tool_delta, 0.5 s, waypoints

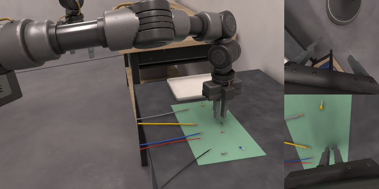R 218 462 710, 0 100 0, 96 0 28, 14. L -273 311 1006, 0 100 0, -79 0 61, 110. Camera 494, -4 46 89, 100 8 0

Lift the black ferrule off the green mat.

R497502509500500502500 L501500500
